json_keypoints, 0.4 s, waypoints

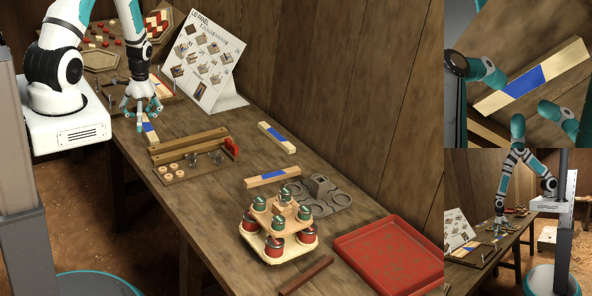R 387 278 869, 0 0 -100, 99 -12 0, 46, tips 0 -31 132, 113 -36 129, 18 25 132, -18 25 133, -113 -37 129. Base. Camera -165 -1246 1827, 42 72 -56, 88 -47 5
{"arm": {"points": [386.3, 277.0, 988.9, 353.8, 281.4, 868.8, 419.8, 273.6, 869.0], "thumb": [0.0, -31.4, 132.3], "index": [112.5, -36.5, 129.4], "middle": [18.3, 25.2, 132.4], "ring": [-18.2, 25.2, 132.6], "little": [-113.2, -36.9, 128.8]}, "base": [0.0, 0.0, 0.000]}

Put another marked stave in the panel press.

{"arm": {"points": [408.2, 273.8, 933.3, 375.6, 278.2, 813.2, 441.6, 270.3, 813.4], "thumb": [0.0, -30.7, 132.3], "index": [112.5, -36.4, 129.5], "middle": [18.5, 25.2, 132.3], "ring": [-17.7, 24.5, 132.1], "little": [-112.9, -36.3, 129.5]}, "base": [0.0, 0.1, 0.000]}
